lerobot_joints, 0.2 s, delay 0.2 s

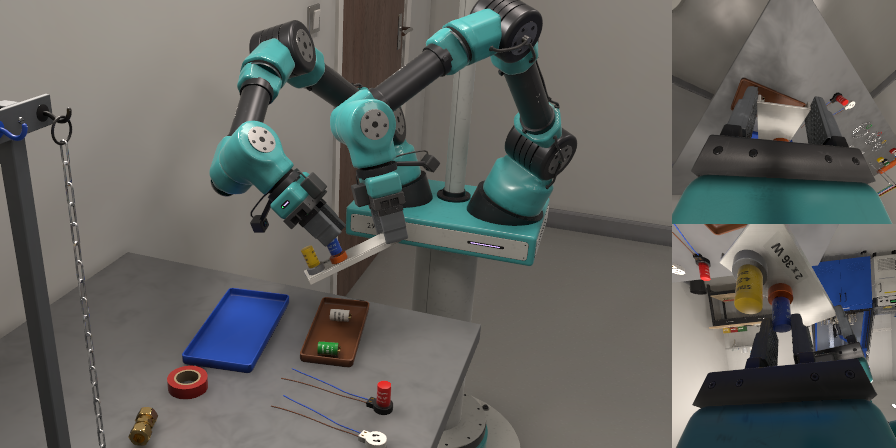R joints -1 51 70 -148 -66 70, 756 -51 1042, -5 75 -66, -99 -10 -3, 20. L joints -28 48 83 -39 70 -11, 690 35 1031, 9 31 -95, 84 48 24, 60. Camera 1857 362 1574, -86 -32 -40, -35 94 2
{"right_j1.pos": -0.8, "right_j2.pos": 50.8, "right_j3.pos": 69.9, "right_j4.pos": -148.3, "right_j5.pos": -65.8, "right_j6.pos": 69.9, "right_grip.pos": 21, "left_j1.pos": -28.2, "left_j2.pos": 47.8, "left_j3.pos": 82.6, "left_j4.pos": -38.7, "left_j5.pos": 69.5, "left_j6.pos": -11.0, "left_grip.pos": 63}

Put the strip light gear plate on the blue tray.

{"right_j1.pos": -0.9, "right_j2.pos": 51.1, "right_j3.pos": 70.2, "right_j4.pos": -148.1, "right_j5.pos": -65.3, "right_j6.pos": 69.7, "right_grip.pos": 0, "left_j1.pos": -28.2, "left_j2.pos": 47.6, "left_j3.pos": 83.0, "left_j4.pos": -38.8, "left_j5.pos": 68.9, "left_j6.pos": -10.5, "left_grip.pos": 53}
